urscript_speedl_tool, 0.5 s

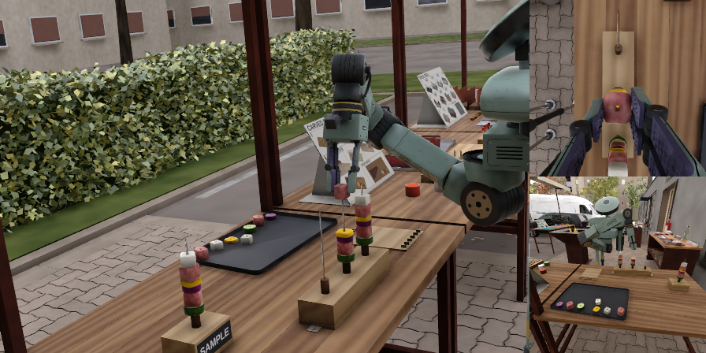R 136 360 1310, -14 96 -25, -86 0 51, 27. Base. Camera 1437, -2 24 97, 100 9 0

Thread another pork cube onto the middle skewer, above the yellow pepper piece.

speedl(in_tool([-0.036, 0.001, 0.123, -0.01, 0.00, -0.01]), a=5)
rq_move(209)
set_base([0.000, 0.000, 0.000])
